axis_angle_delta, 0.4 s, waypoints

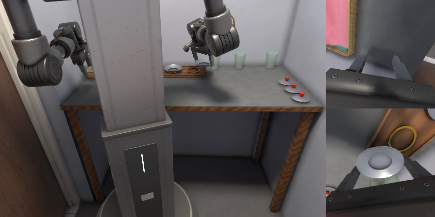R 381 -475 84, 13 -32 -94, 92 39 -1, 107. L 397 149 132, 32 -13 -94, -88 34 -34, 61. Base. Camera -698 55 511, 83 -21 -52, -28 -96 -5

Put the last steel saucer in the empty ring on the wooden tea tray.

right position: 5.3 3.6 0.1; rotation: 0.84 -0.45 0.31 0.2; gripper: 9.7
left position: 0.0 0.0 0.0
base: 0.0 0.0 0.0
